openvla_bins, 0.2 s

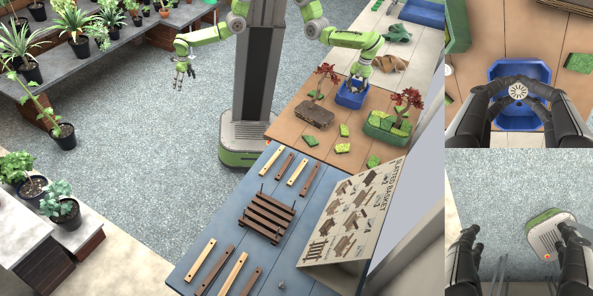R -225 -395 1887, -3 68 73, 53 -61 59, 126, tips 18 -74 147, 18 74 147, -18 74 147, -18 -74 147. L 651 -293 1572, -3 68 73, -84 -41 35, 4, tips 19 9 145, 18 -12 146, -18 -14 145, -18 12 146. Base. Camera 1854, 2 -68 -73

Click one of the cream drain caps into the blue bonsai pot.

128 128 128 128 128 128 255 128 128 128 128 128 128 128 128 128 128 128 128 128 127 129 128 127 129 0 128 128 128 128 128 128 128 128 128 128 128 128 128 128 128
